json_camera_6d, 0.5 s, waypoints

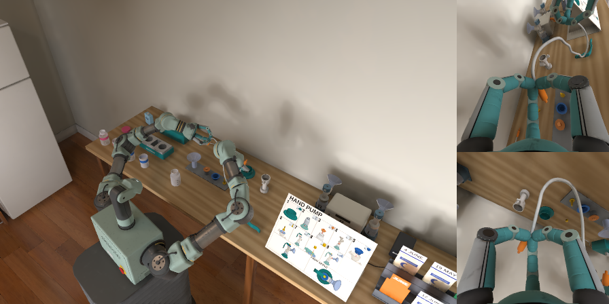R 61 75 1710, 33 36 87, -76 -44 47, 0, tips 0 -13 132, 5 3 135, -5 2 134. L -88 -65 1803, 91 38 13, -20 70 -69, 0, tips 0 13 132, 6 -2 134, -4 -3 134. Base. Camera 1468, 1 -75 -67
{"right": {"position": [0.061, 0.075, 1.710], "rotation": [-0.559, 0.819, -0.130, -0.762, -0.445, 0.470], "gripper": 0.000, "thumb": [0.000, -0.013, 0.132], "index": [0.005, 0.003, 0.135], "middle": [-0.005, 0.002, 0.134]}, "left": {"position": [-0.088, -0.065, 1.803], "rotation": [0.354, -0.604, -0.714, -0.198, 0.698, -0.688], "gripper": 0.000, "thumb": [0.000, 0.013, 0.132], "index": [0.006, -0.002, 0.134], "middle": [-0.004, -0.003, 0.134]}, "base": [0.000, 0.000, 0.000]}

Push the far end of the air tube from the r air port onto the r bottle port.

{"right": {"position": [0.061, 0.065, 1.701], "rotation": [-0.558, 0.819, -0.130, -0.762, -0.445, 0.470], "gripper": 0.006, "thumb": [0.000, -0.001, 0.123], "index": [-0.013, -0.008, 0.116], "middle": [0.014, -0.009, 0.116]}, "left": {"position": [-0.088, -0.076, 1.794], "rotation": [0.353, -0.604, -0.714, -0.198, 0.698, -0.688], "gripper": 0.006, "thumb": [0.000, 0.001, 0.124], "index": [-0.014, 0.008, 0.117], "middle": [0.014, 0.008, 0.116]}, "base": [0.000, 0.000, 0.000]}
